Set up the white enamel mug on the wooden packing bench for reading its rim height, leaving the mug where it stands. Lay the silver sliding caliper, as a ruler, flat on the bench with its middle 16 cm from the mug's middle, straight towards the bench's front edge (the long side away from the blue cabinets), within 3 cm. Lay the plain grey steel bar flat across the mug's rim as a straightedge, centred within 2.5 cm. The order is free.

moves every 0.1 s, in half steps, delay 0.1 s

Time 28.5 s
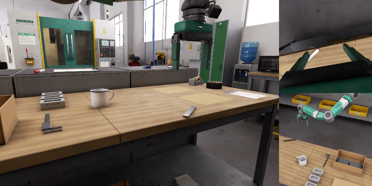C512 R537509380500600500411500454110e455456352

hold
B504500497
B513500490
B527500479
B541501469
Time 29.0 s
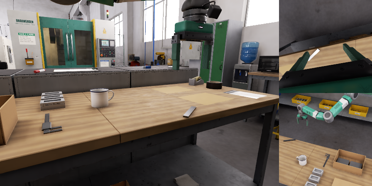C512 R538510381500600500410500457110e455456356

B552502461
B560503455
B565505451
B565508450
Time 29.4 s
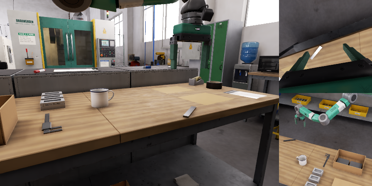C512 R538509389500600500406500467110e454456370

B563510451
B558512455
B549512461
B538510470
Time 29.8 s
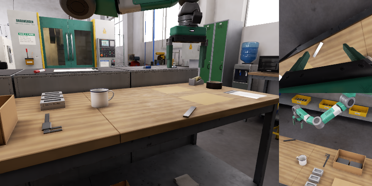C512 R537509398500600500402500480110e451456390

B525507480
B512504490
hold
hold
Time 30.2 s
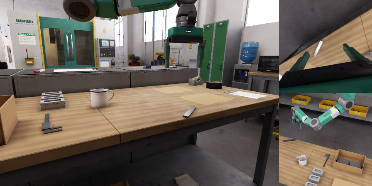C512 R537509400500600500401500485110e450456400

hold
hold
hold
R500502500
R500514500e500514500
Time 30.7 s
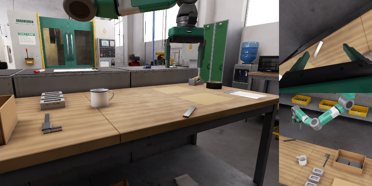C512 R537510400500600500401500485110e450456399

R500528500e500528500
R500536500e500538500
R500526500e500530500
R500514500e500514500
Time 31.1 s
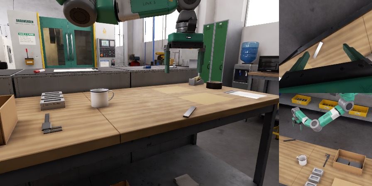C512 R537515400500600500401500485110e450460399

hold
hold
hold
hold
R506512511504506502460
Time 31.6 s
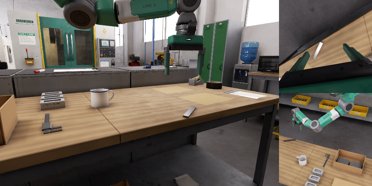C512 R537516400500600500401500485110e450462399

R515526522508514501460
R524542534516524500460
R529552543520532500467
R534558550523534500500
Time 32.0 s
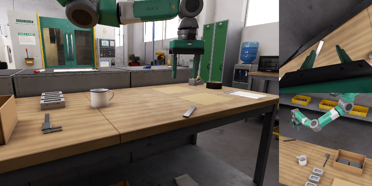C512 R539520403499600505400500493058e453461399

R535562551523536497500
R537564550523536497500
R536566548523536494500e524500486
R537566547522536493500
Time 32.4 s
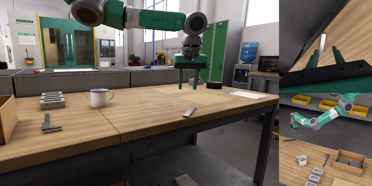C512 R546532413503598519401500516044e459460396

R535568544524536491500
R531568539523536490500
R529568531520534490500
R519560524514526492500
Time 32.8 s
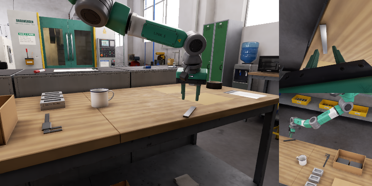C512 R552545422513594532408500539044e464462392

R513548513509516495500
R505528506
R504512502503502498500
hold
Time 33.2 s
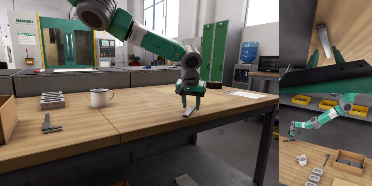C512 R555555425521591536414500551044e466465387

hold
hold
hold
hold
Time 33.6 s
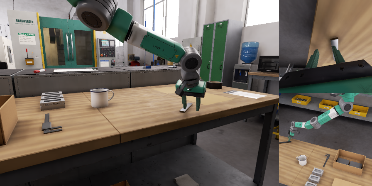C512 R555555425521590537414500551044e466465387

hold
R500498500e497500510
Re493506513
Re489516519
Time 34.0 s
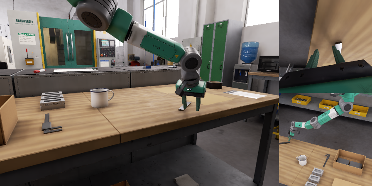C512 R555555425522590537414500551044e466465388

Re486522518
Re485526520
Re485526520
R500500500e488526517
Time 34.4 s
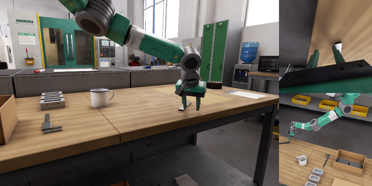C512 R555555425521590537414500551044e464469391

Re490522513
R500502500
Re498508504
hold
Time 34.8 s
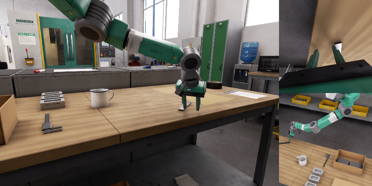C512 R555555425521590537414500551044e462473394

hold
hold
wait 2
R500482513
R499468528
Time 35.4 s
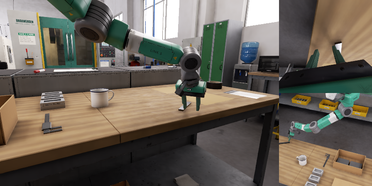C512 R555555425521590537414500551044e462473394

R501472563508500494500
R503492582517502489500
R501516573517502489500
R503528549514502492500
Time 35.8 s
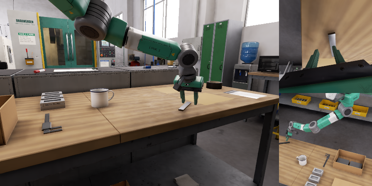C512 R555551435524588541414500551044e460472396

R502526522
hold
hold
hold
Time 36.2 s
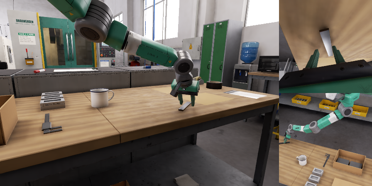C512 R556555442528584546414500552044e462473394

hold
hold
R501486507502500499500e497488510
R501476517
R501486524
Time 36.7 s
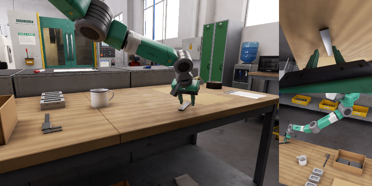C512 R556553443528584547414500552044e461471396

R502510522500502500500
R501516512
hold
hold
